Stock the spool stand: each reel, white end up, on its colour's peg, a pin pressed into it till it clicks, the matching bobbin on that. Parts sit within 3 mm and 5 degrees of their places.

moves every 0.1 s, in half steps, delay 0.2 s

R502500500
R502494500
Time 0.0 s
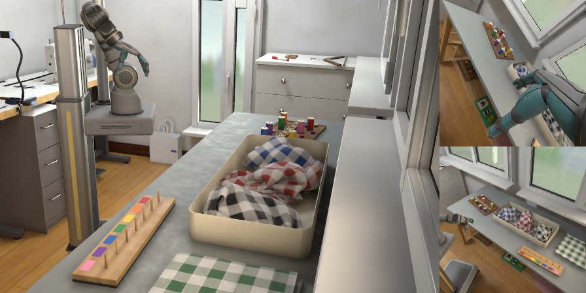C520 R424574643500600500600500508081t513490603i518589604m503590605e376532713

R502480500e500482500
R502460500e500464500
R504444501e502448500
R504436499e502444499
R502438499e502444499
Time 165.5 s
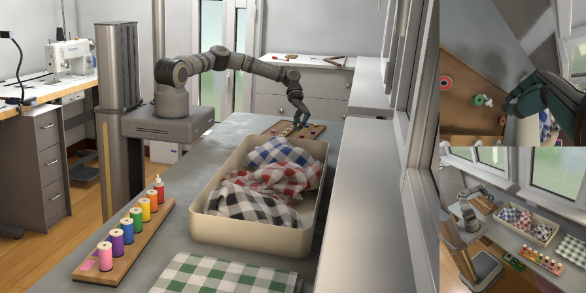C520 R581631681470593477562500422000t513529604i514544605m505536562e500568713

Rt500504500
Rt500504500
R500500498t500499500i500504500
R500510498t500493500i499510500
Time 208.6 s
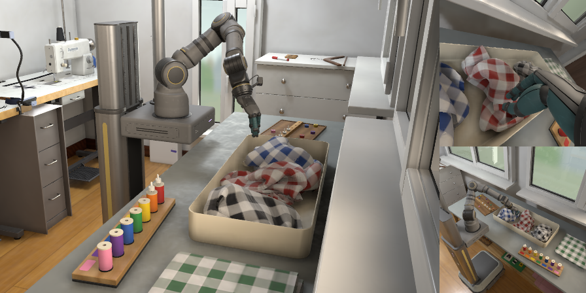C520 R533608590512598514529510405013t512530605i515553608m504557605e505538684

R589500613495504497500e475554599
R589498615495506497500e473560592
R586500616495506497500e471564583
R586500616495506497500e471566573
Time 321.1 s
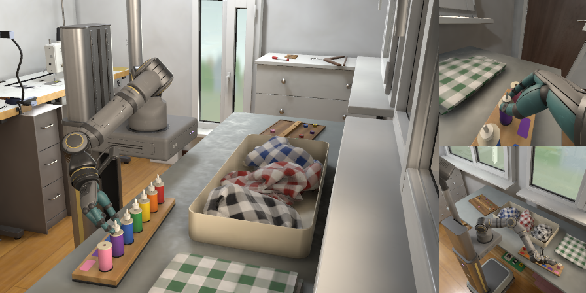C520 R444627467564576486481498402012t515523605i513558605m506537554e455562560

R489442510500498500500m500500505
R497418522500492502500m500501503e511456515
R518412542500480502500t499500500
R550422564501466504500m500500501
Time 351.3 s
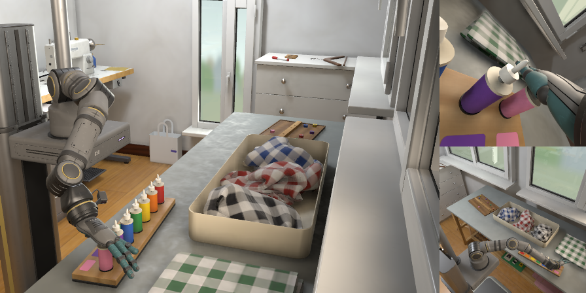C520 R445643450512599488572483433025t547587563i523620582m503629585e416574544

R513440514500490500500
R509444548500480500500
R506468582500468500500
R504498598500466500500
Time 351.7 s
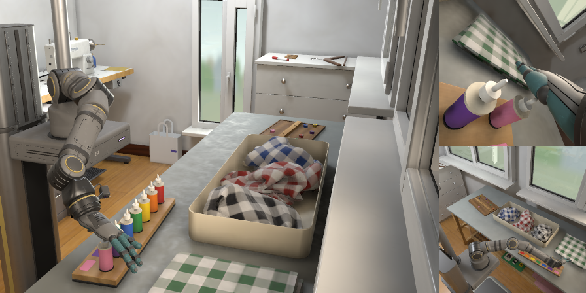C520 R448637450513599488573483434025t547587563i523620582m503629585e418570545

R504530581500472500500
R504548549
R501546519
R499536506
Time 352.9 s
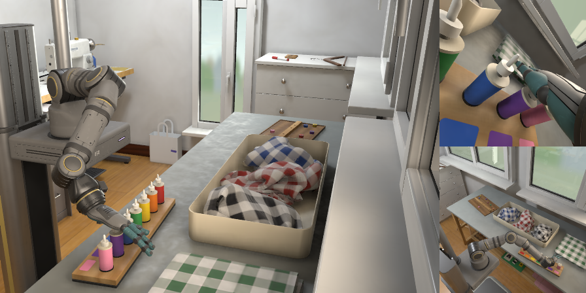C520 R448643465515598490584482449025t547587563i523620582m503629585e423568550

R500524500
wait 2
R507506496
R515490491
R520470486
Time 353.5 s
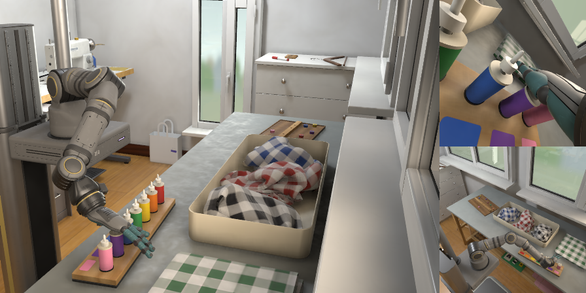C520 R448643465515598490584482449025t547587563i523620582m503629585e423568549

R521454491
R515442516500496500500
R508448549500490500500t499500500
R504472581500484500500
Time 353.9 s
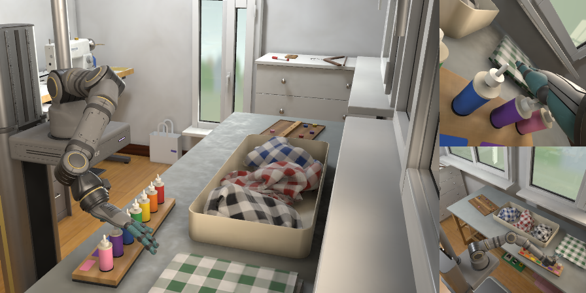C520 R451638463515598491584483449025t547587563i523620582m503629585e423565550

R505500596500482500500e533456549
R503530577502486500500
R501546544
R500546516
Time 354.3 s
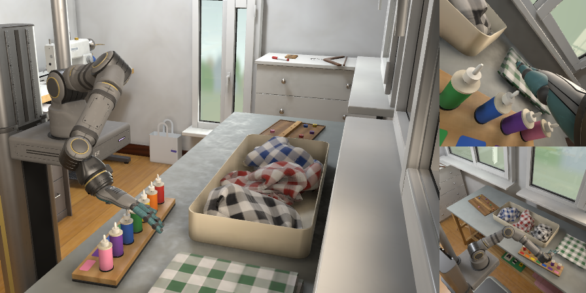C520 R452635477516598492588482457025t546587563i523620582m503629585e428557558

R499536504
R498520500
R497510497
R497514495
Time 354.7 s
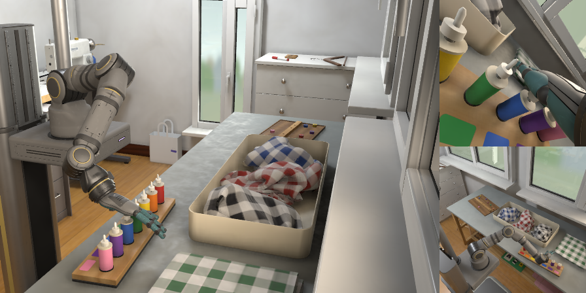C520 R452642479515599492589483458025t546587563i523620582m503629585e429560557

R499522496
R500528498
R500532498
R500528498
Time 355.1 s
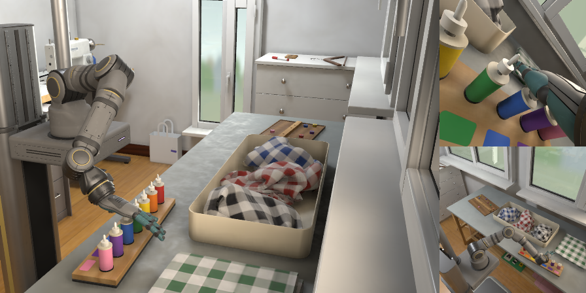C520 R452643478515599492589483458025t546587563i523620582m503629585e428561556

R500524500
hold
Rt501500500
hold
Rt499501500
R505514497t499501500
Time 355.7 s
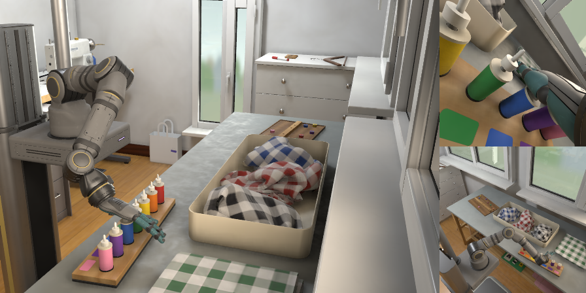C520 R452644478515599492589483458025t547587563i523620582m503629585e428561556

R512498495t499500500
R519480490t501500500
R523462489t499500500
R520448503
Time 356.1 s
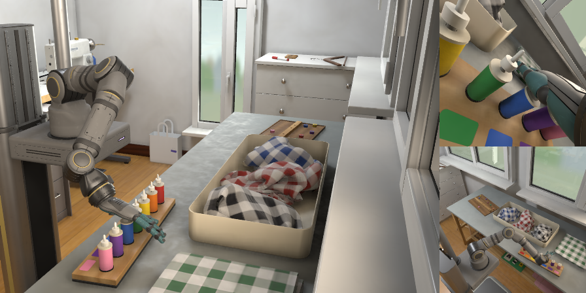C520 R452643478515599492589483458025t547587562i523620582m503629585e428561556

R509442531t499500500e514454536
R501458562e520446552
R499484588t501500500e524450562
R498516584e521470549
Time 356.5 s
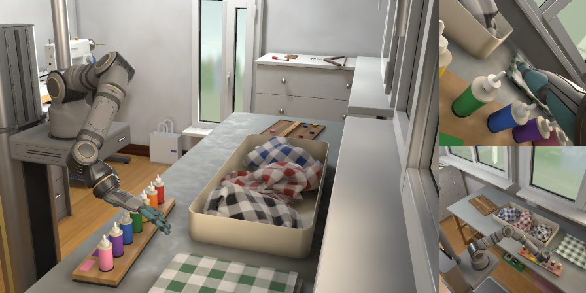C520 R455635479515599492589483458025t546587562i523620582m503629585e430555561

R498540557
R500548527
R500544506
R500534500
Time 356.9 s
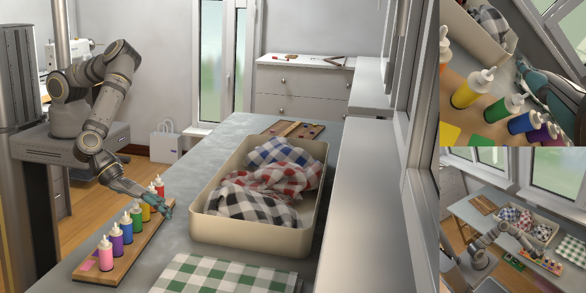C520 R455638492515598492589483458025t547587562i523620582m503629585e433552567

R500526498
R500528498
R500532498
R500532500
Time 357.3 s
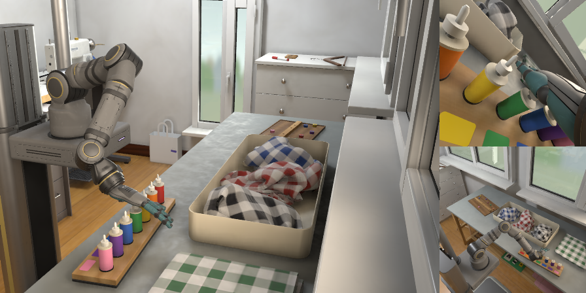C520 R455642492515598492589483458025t547587562i523620582m503629585e433554565

R500524500
R500524500
hold
hold
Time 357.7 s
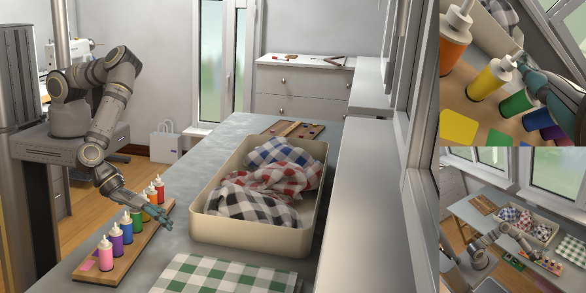C520 R455644492515598492589483458025t547587562i523620582m503629585e433555565

R507508496
R516490492
R521472489
R522454493
R515442516500504500500
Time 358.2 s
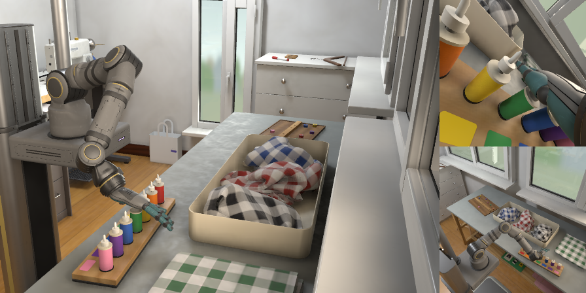C520 R456642491515599493589483458025t547587562i523620582m503629585e433554565

R505446545500510500500
R500470574500516500500e511446573
R498502590500518500500
R497532571
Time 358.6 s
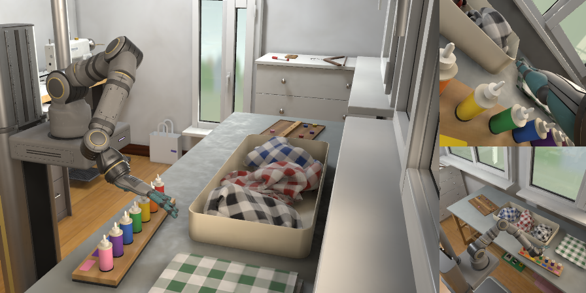C520 R458634496515599492587483454025t547587562i523620582m503629585e433546572

R498548543
R499546514500502500500
R500538502
R499528498
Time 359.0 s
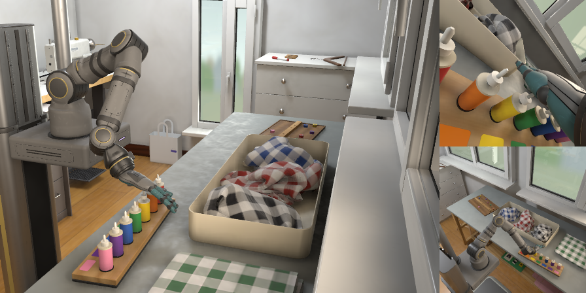C520 R457640505514599491584483449025t547587562i523620582m503629585e436546578

R499526498
R500530498
R502534499
R502532500
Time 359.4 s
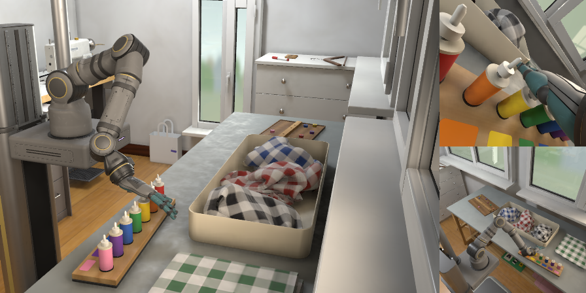C520 R457643505515598490584482449025t547587562i523620582m503629585e436549577

hold
hold
hold
R508508494
R515490489
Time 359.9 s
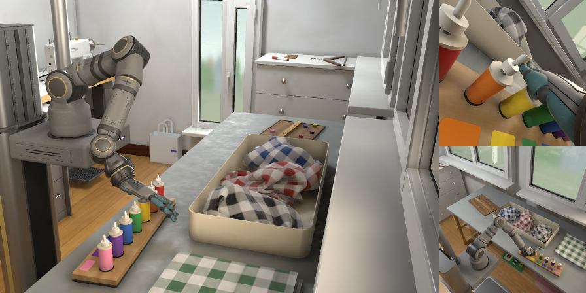C520 R457644505515598490584482449025t547587562i523620582m503629585e437549577

R520472486
R521454491
R515444516
R505446545
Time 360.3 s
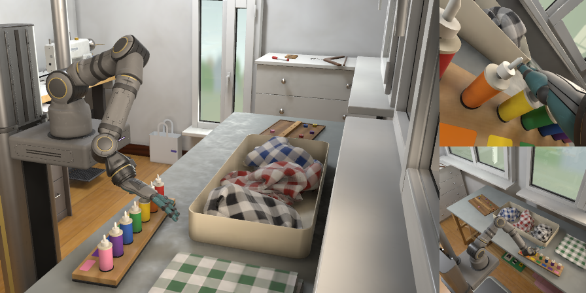C520 R459642504514599491584483449025t547587562i523620582m503629585e436547577

R502472575
R499502588
R499532570
R500546541
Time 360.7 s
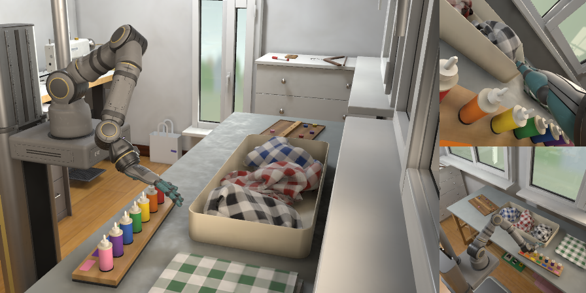C520 R461634511515598491584483449025t547587562i523620582m503629585e434540585

R500546515
R499538504
R500530500
R500526500
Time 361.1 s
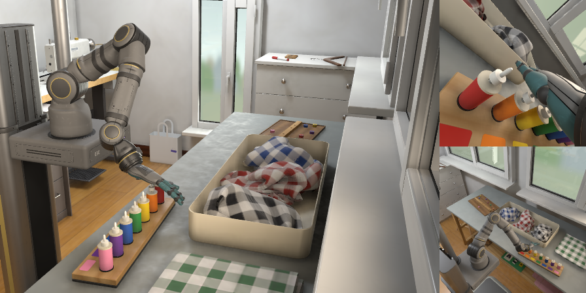C520 R460641518515598491584483449025t547587562i523620582m503629585e436543587

R500530498
R500532498
hold
hold
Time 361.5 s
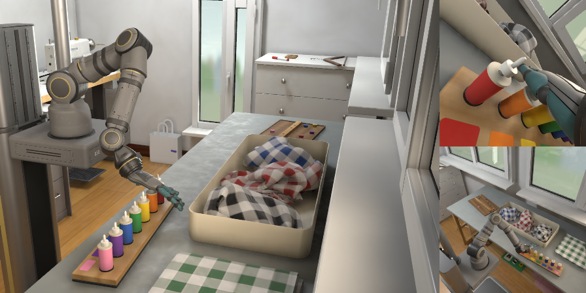C520 R460643518515598490584482449025t547587562i523620582m503629585e437545586

hold
R508508494
R515490489
R520472486
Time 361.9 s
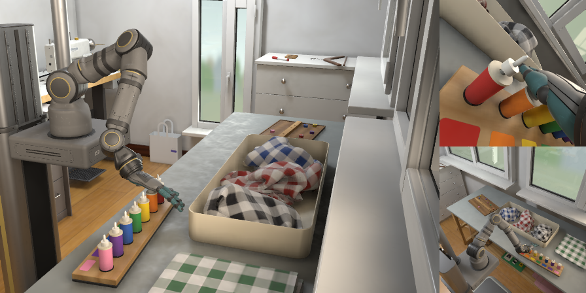C520 R460644518514598490584483449025t547587562i523620582m503629585e437545586

R522454487500498498500
R513444497500488500500
R506446510500478500500
R500462525500466500500
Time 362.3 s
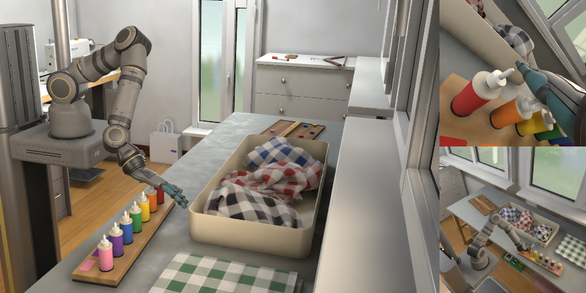C520 R463638516515598491585483450025t547587562i523620582m503629585e435541587

R500478535502458500500
R500492543502454500500
R499498545502452500500
R499500547500452500500
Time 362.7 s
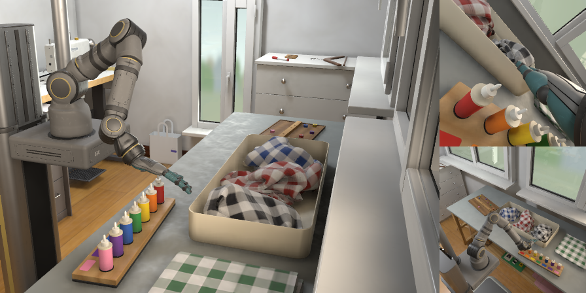C520 R463633521516599494594483469025t547587562i523620582m503629585e433538586

R497502545500452500500
R497510545500454500500
R498520541502458500500
R499536529502470500500
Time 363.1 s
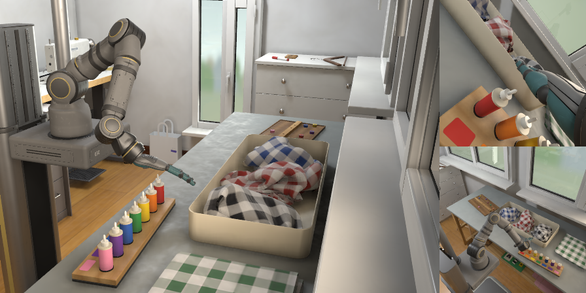C520 R463633529517599498598483495025t547587562i523620582m503629585e432538585

R500548516e521540483
R500546506
R501534502
R501518502
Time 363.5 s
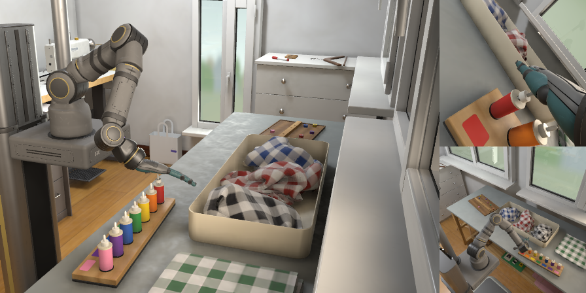C520 R463640533517599501598483508025t547587562i523620582m503629585e435543582

R501508502
R503506505
R503506505
R503514503
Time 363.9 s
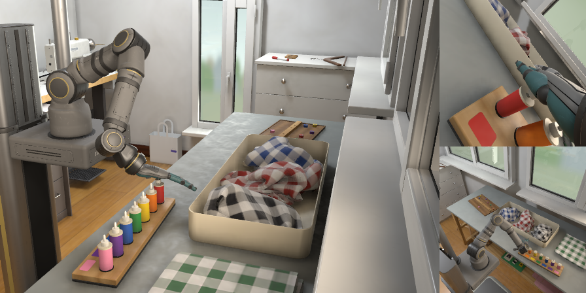C520 R463642533517599501598483508025t547587562i523620582m503629585e436544582

R502522500
R500530498
R500532498
R500526498
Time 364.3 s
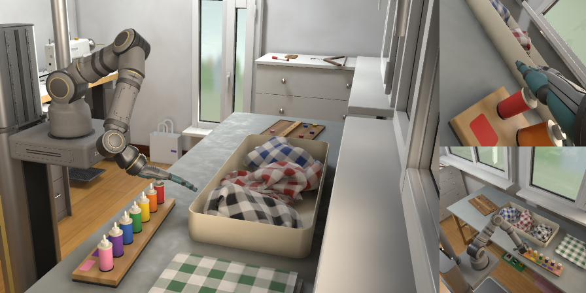C520 R464643534517599501598483508025t547587562i523620582m503629585e436545582

hold
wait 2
R508508500
R516490500
R523472500
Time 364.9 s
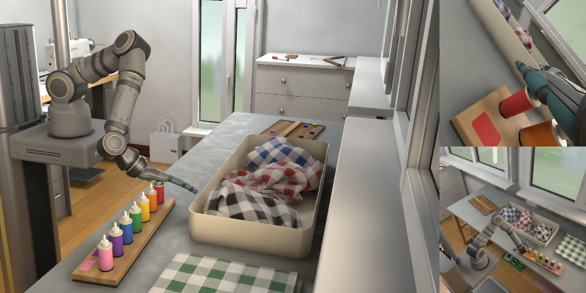C520 R464644534517599501598483508025t547587562i523620582m503629585e437546582

R525452500
R518430500500500500500
R508414500499500504500e473448534
R504400501500500506500e465440541
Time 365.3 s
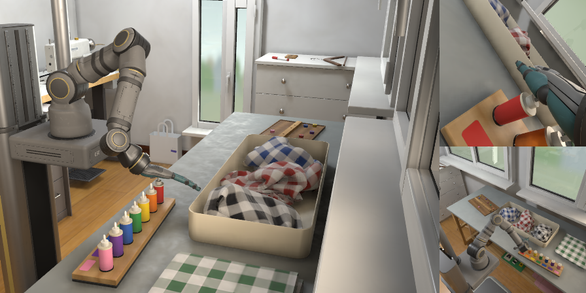C520 R467639534517599501598483508025t547587562i523620582m503629585e435541584

R503390503500500510500e459438548
R508388516499500512500e451436556
R513396532499502514500
R520420552499502512500
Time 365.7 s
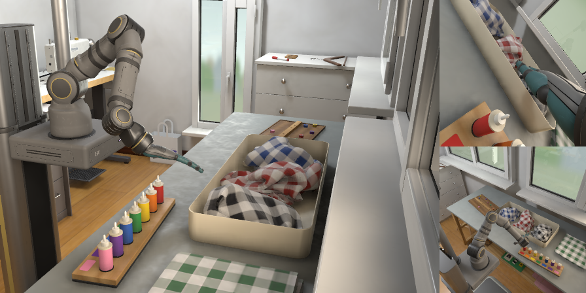C520 R468623534513599501599487508025t547587562i523620582m503629585e428531592

R521446563500502510500
R516472549500500506500
hold
hold
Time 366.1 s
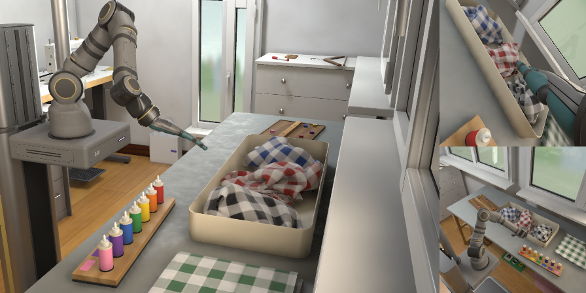C520 R470610542506600500600494507025t547587562i523620582m503629585e420524601

hold
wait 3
R500502498
hold
hold
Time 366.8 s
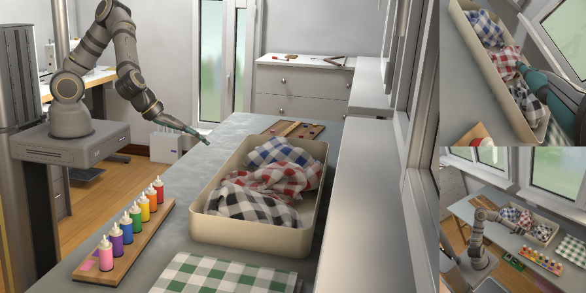C520 R471609545505600500600495508025t547587562i523620582m503629585e419523602

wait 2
Rt509493504i498496504m500494506
Rt519472517i495487512m499462520
Rt512447532i492476518m500423508
Rt484428538i492474518m502418476
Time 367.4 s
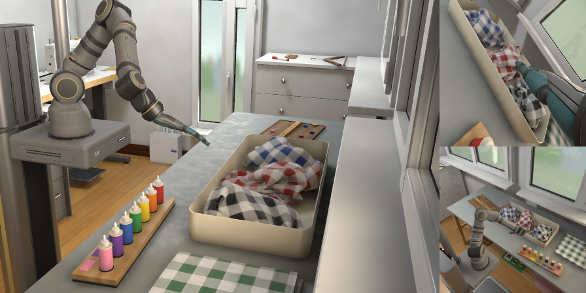C520 R471610545505600500600495508025t551584564i522618584m503626589e420523602

Rt452425526i495480511m502446458
Rt453448512
Rt469471500i499496502
hold
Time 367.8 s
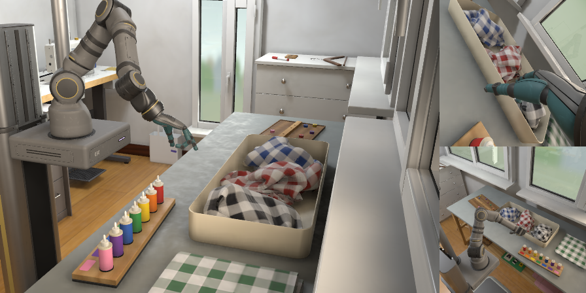C520 R471610545505600500600495508045t535508606i513591603m505538570e420523602

Rt495496498
B503504500
Rt498499500 B508512500
B515522500
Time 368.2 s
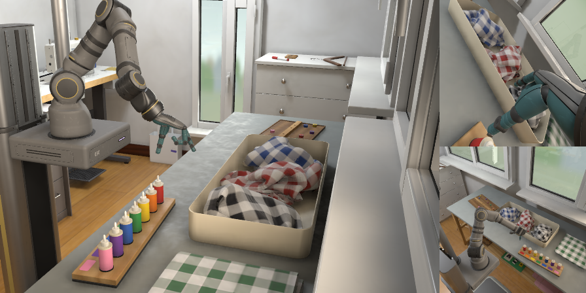C520 R471610545505600500600495508060t514490603i513589604m505537563e420523602

B520531500
B526539500
B530546500
B534552500
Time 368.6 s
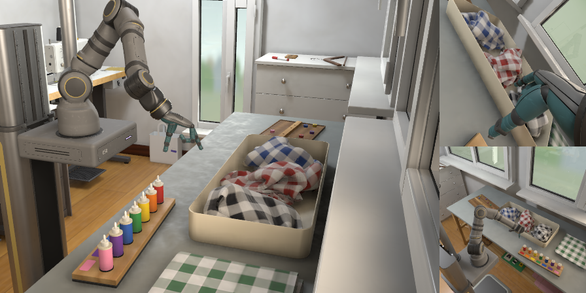C520 R480610551506600500600494508061t513489603i513589604m505537563e430523611

B537556500
B540559500
B541561500
B540562499
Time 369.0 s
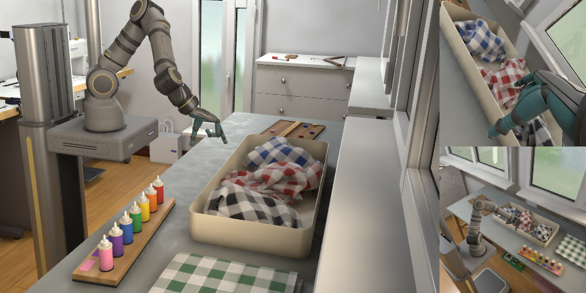C520 R499610568506600500600494508061t513489603i513589604m505537563e451523627

B539560499
B538557500
B535553500
R499500498 B532548500
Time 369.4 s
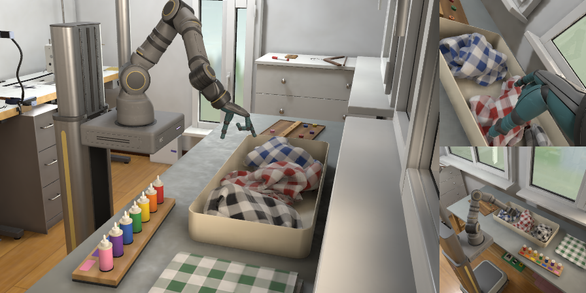C520 R522610586505600500600495507061t513489603i513589604m505537563e473523645

B527541500
B522533500
B516524500
B510515500
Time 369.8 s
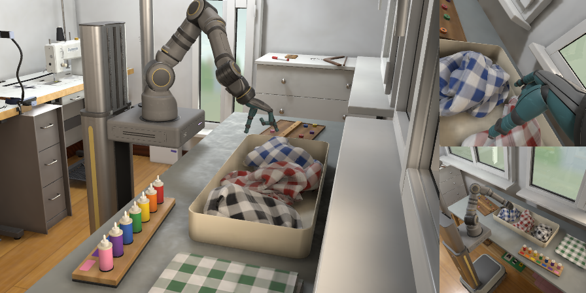C520 R538610599505600500600495507061t513489603i513589604m505537563e486523656

hold
hold
hold
hold
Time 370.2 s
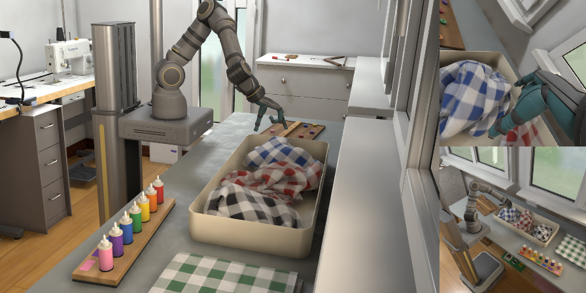C520 R544610604505600500600495507061t513489603i513589604m505537563e493523661

hold
R526500521504500501500t500508501i500497501
R550500546510498502500t500514501i500492501
R573502578514498501500t500516501i500489501
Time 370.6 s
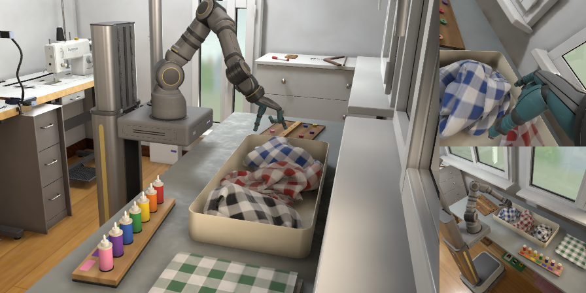C520 R544610604505600500600495507061t513489603i513589604m505537563e493523661

R582504601518496502500t500513500i500488500e508510535
R581504615518496502500t500513500i500488500e504508540
R577504622520496503500t500514500i500487500e504510542
R569504627520496503500t500507500i500487500e500506539
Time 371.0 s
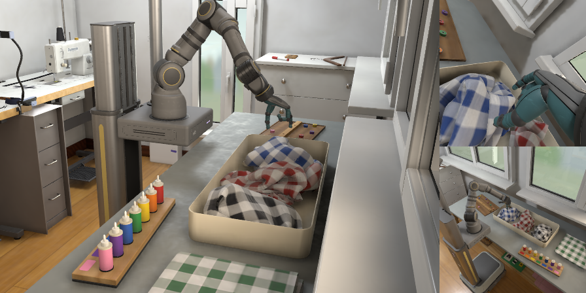C520 R555610617504600508600495508037t513506604i513576605m505537563e494525666

R565506630520498503500t500504500i500490500e499508537
R560506632520496503500i500495500e499508537
R557506634520496503500t500502500i500497500e501512535
R553506633520496503500t500499500i500499500e503514536
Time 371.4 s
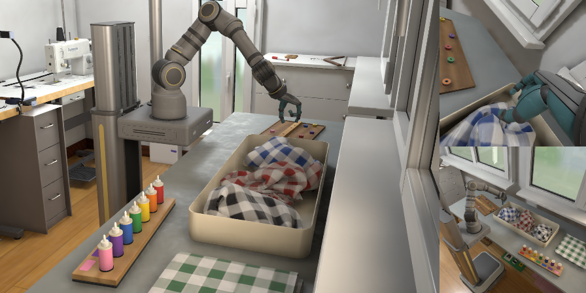C520 R566611638502598519599496510021t513516604i513562605m505537563e494526673

R553504635520496503500t501506499i501492499m500500499e504516534
R551506634520496503500t500502500i500499500e506518534
R549506636520498503500t500507499i500494499e508520533
R547506635520498503500t500499500i499503500e510522533
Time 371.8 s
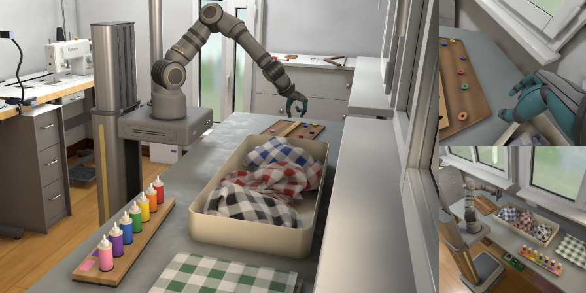C520 R575612660499596529599498512016t513519604i514557605m505537562e495529679

R544506637520498503500m500500501e510526533
R544506637520496503500e515532532
R544506637520496503500e517536531
R546508637520496503500e519540532
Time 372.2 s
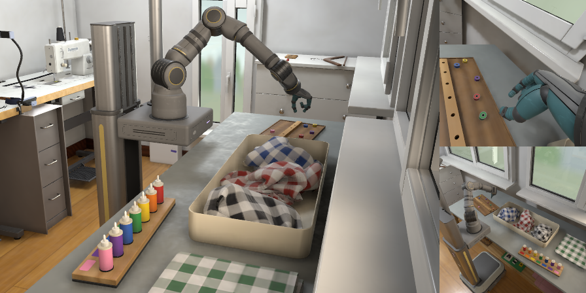C520 R583613683496592539599498513016t513520604i513559605m505537562e496533684

R545510635520496503500e523546531
R545518635520496503500
R541528634520496503500
R538546629520498503500
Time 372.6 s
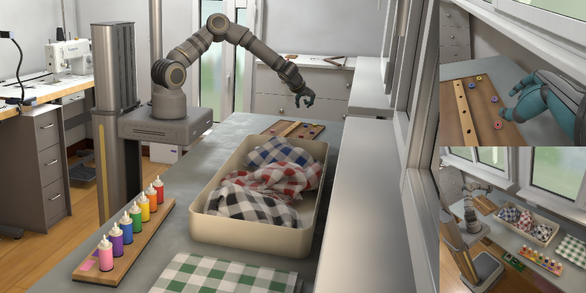C520 R590614706493587549599499515017t513519604i513560605m505537563e500540689

R534562620519498505500
R525586605519498505500
R519600587518496502500e537606507
R511600563514498501500
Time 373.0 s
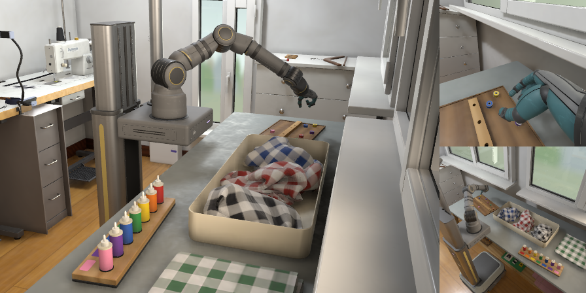C520 R596622728490581558599500517017t513519604i513560605m505537563e506553692

R504586540
R501554519
hold
hold
